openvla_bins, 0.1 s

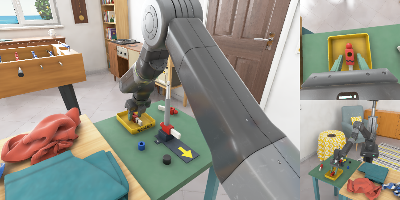R -76 80 881, -24 66 72, 82 -26 51, 44. Base. Camera 493, -1 -90 -44

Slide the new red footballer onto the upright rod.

133 120 124 125 140 131 102 128 128 128
